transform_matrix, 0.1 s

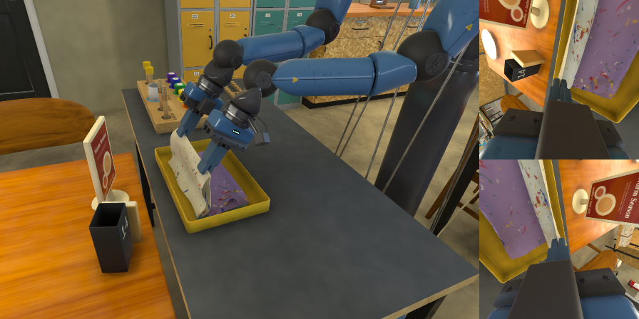R 639 -132 113, 54 0 -84, 84 0 54, 2. L 638 42 113, 54 0 -84, -84 -1 -54, 2. Base. Camera 821 586 509, -37 -75 -54, -91 41 5
right matrix: -0.001 0.839 0.544 0.639 1.000 0.001 0.000 -0.132 0.000 0.544 -0.839 0.113; gripper: 0.002
left matrix: 0.010 -0.841 0.541 0.638 -1.000 -0.010 0.004 0.042 0.002 -0.541 -0.841 0.113; gripper: 0.002
base: 0.000 0.000 0.000

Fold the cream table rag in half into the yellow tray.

right matrix: -0.001 0.838 0.545 0.625 1.000 0.001 0.000 -0.132 0.000 0.545 -0.838 0.099; gripper: 0.000
left matrix: 0.011 -0.837 0.547 0.624 -1.000 -0.011 0.003 0.042 0.003 -0.547 -0.837 0.100; gripper: 0.004
